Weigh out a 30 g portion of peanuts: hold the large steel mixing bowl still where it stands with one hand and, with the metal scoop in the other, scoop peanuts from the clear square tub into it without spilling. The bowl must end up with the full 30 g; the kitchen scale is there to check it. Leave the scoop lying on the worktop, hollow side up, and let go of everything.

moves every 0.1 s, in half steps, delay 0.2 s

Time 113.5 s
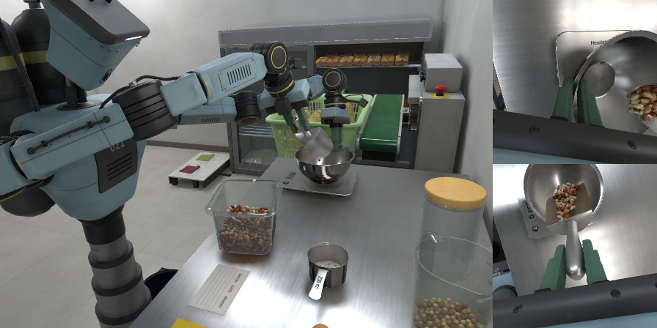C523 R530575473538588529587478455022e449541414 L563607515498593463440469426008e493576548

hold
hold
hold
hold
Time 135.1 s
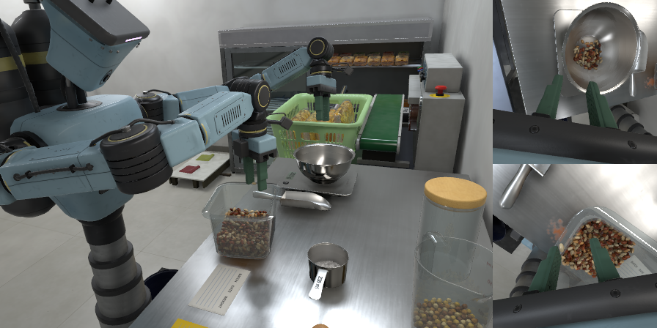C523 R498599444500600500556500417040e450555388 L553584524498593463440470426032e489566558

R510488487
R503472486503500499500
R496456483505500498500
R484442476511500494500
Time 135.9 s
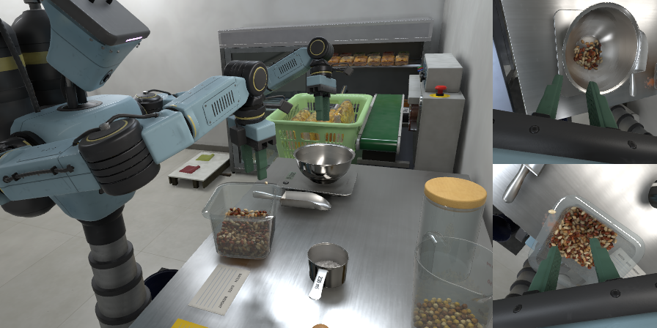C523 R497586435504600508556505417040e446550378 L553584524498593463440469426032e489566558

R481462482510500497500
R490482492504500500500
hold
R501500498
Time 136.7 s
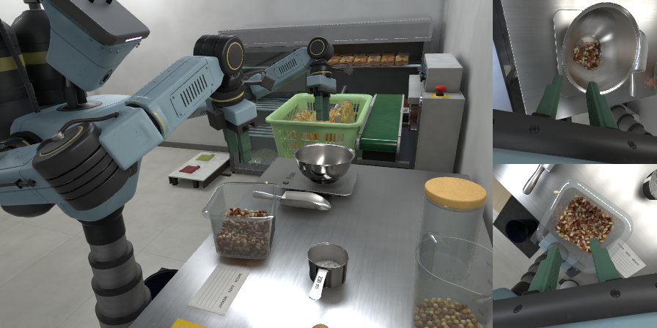C523 R491573428509597522556513418040e439548366 L553584524498593463440470426032e489566558

R510516517496482500500
R515522523491474501500
R517526528489468500500
R519526529489466500500
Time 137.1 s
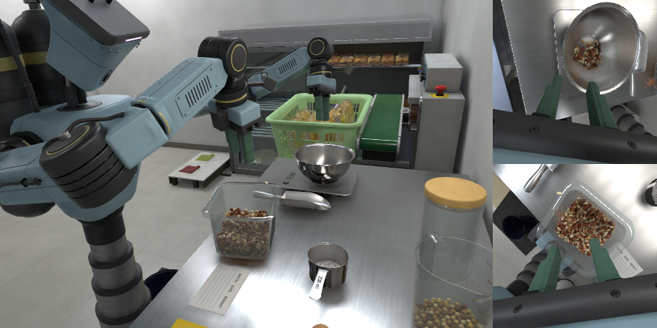C523 R492575431508597521563512423039e441548368 L553584524498593463440470426032e489566558

R519526529490466498500
R519526529490466498500
R518526531489466500500
R519526529489468500500
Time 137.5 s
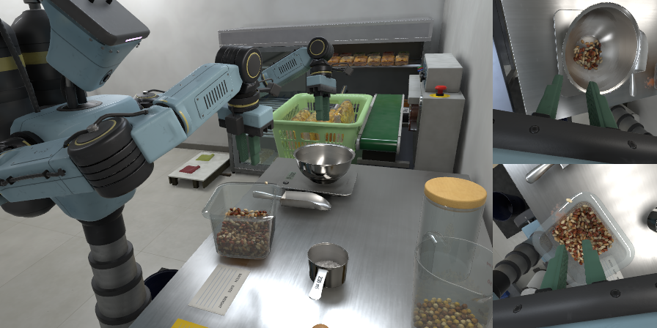C523 R496581437503599514580506440021e446549377 L553584524498593463440470426032e489566558

R519526529490468498500
R519526529492466499500
R519526527492468499500
R518528526492470499500
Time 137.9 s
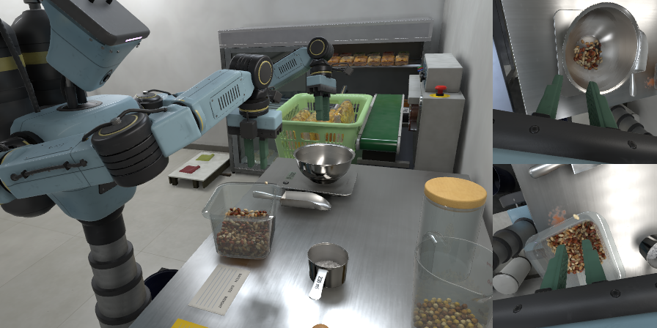C523 R500586443500600507593502463021e449550388 L553584524498593463440470426032e489566558

R513530520492478499500
R509532514494486500500
R505530509498494499500
R502528505
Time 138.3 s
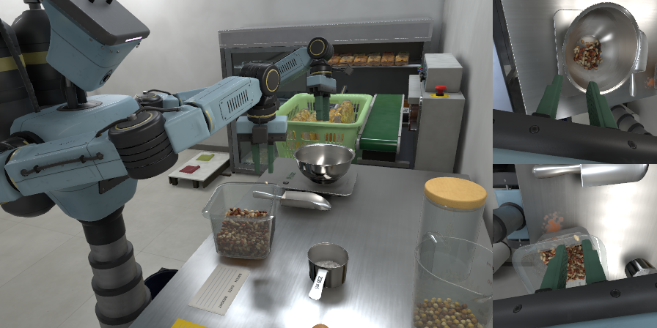C523 R504593449500600501599501484021e452552397 L553584524498593463440470426032e489566558

R502520501
R502512501
R500508500
hold
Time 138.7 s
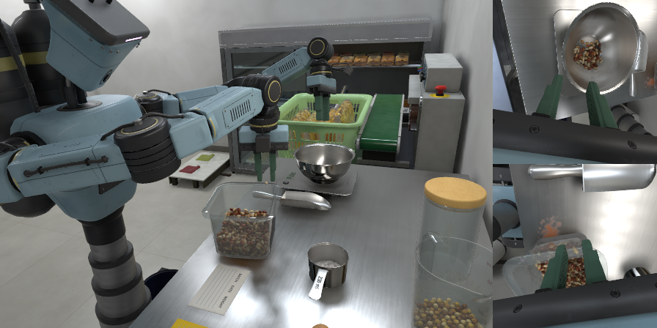C523 R504599450500600500599500486021e452555399 L553584524498593463440470426032e489566558

R500502500
hold
hold
R500500500500500500497
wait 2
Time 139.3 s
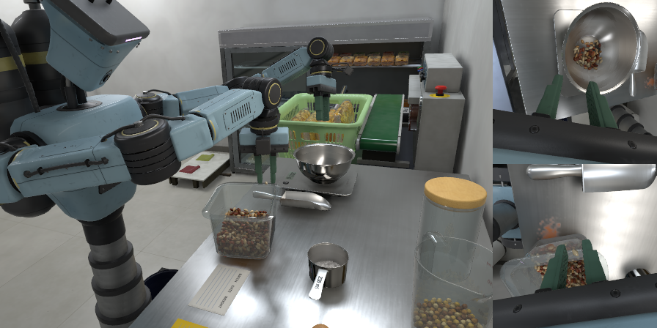C523 R504600450500600500599500486021e452556398 L553584524498593463440470426032e489566558

R500502500500500500497
hold
R500500500500500500497
hold
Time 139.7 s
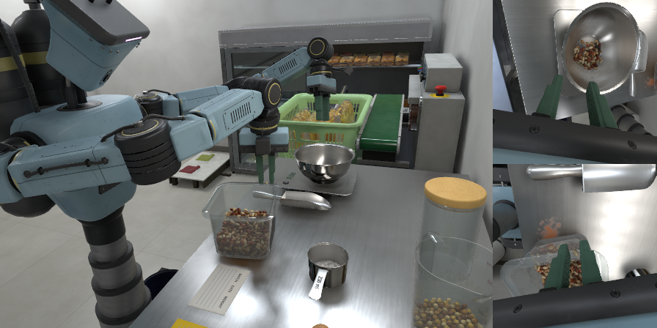C523 R504600450500600500599500486014e452556398 L553584524498593463440470426032e489566558

R500500500500500500497
hold
R500500500500500500497
hold
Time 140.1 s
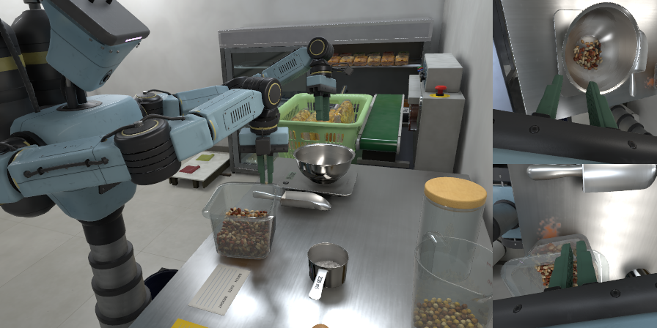C523 R504600450500600500599500486007e452556398 L553584524498593463440470426032e489566558

R500502500500500500507
hold
hold
hold
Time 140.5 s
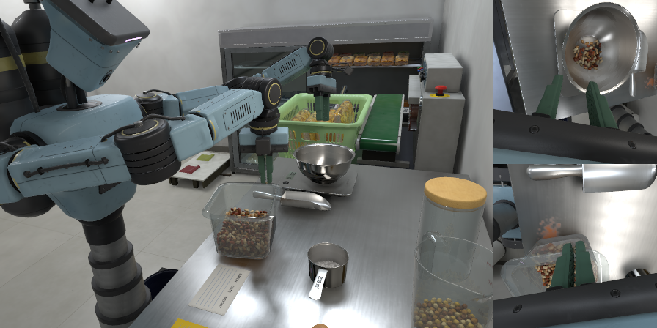C523 R504600450500600500599500486004e452556398 L553584524498593463440470426032e489566558

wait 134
R501500498
hold
R500500496
R498498493
R499494491
R499490491
R498492484
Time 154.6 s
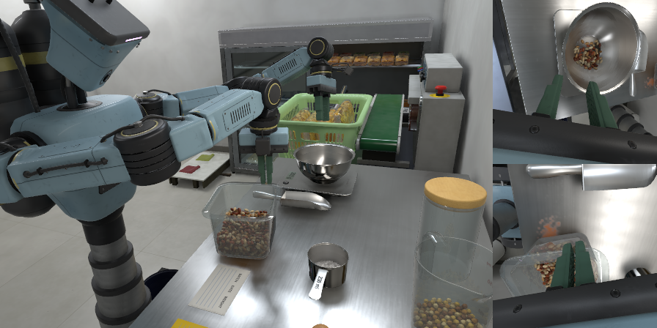C523 R504600449500600500599500486004e452556398 L553584524498593463440470426032e489566558

R497496475
R496502471
R496510471
R497518475
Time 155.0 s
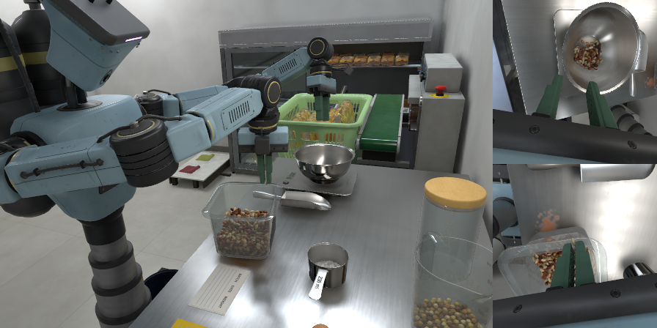C523 R504598446500600500599500486004e452555394 L553584524498593463440470426032e489566558

R498524478
R497524481
R497530481499500502522
hold
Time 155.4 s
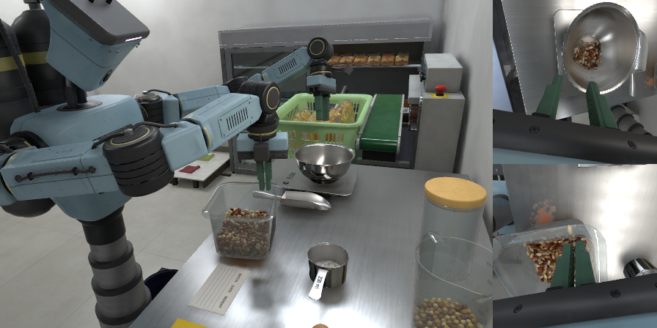C523 R503600441501600501599499486004e451556389 L553584524498593463440469426032e489566558

hold
hold
R503498499
R501492496
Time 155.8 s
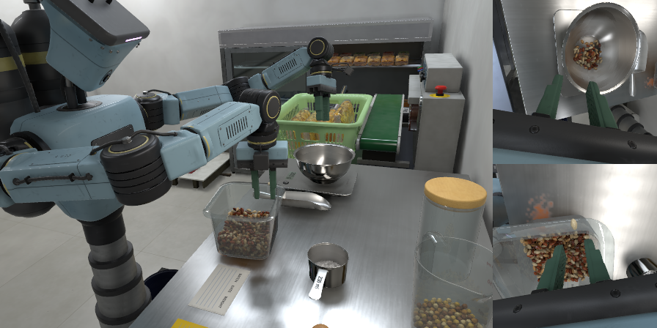C523 R503604438500600501599500486026e450559386 L553584524498593463440470426032e489566558

R499480497
R497464497
R493450491503500499514
R483440483507500498500
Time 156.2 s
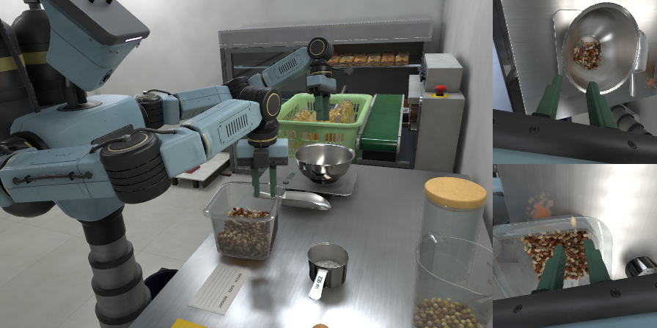C523 R503602438500600500599500486026e450557386 L553584524498593463440470426032e489566558

R473436476510500495500
R462434470516500493500
R455436467518500492500
R456438465518500492500
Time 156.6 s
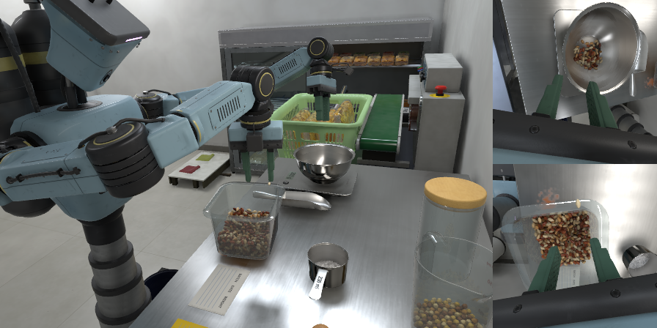C523 R499589435502600505599499486040e447552380 L553584524498593463440469426032e489566558

R459444469517500494500
R470458478514500497500
R482474486509500499500
R491488494
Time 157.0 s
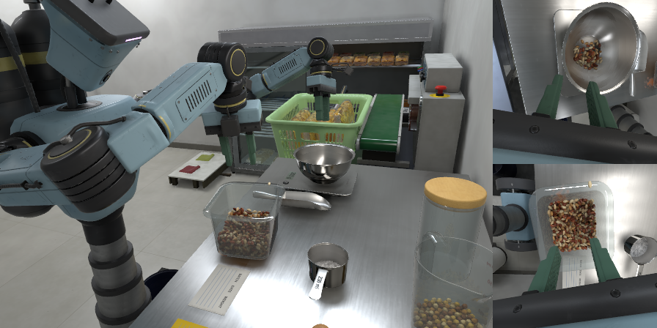C523 R490576427509598518599494486040e440550366 L553584524498593463440469426032e489566558

hold
R500500500
hold
hold
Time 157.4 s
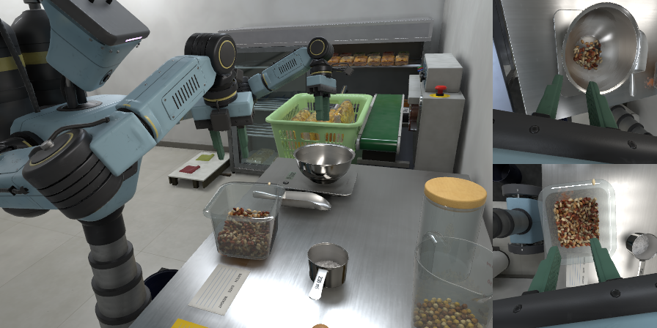C523 R487572425509597522599494485040e438549362 L553584524498593463440470426032e489566558

hold
hold
hold
hold
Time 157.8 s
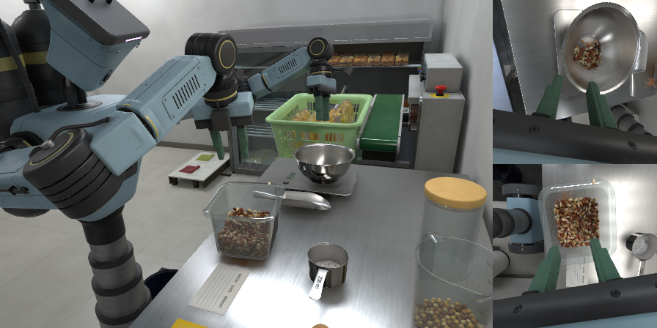C523 R487572425509597522599494485040e438549363 L553584524498593463440470426032e489566558

hold
hold
hold
hold
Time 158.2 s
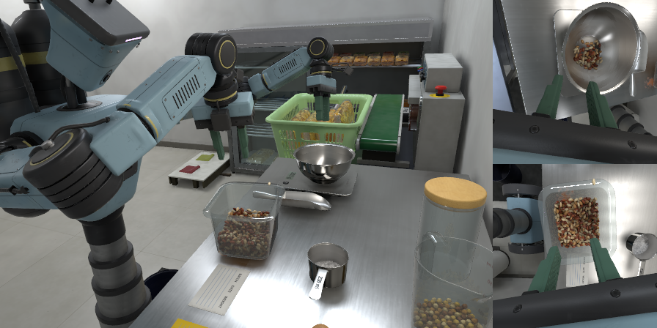C523 R487572425509597522599494485040e438549363 L553584524498593463440470426032e489566558

done
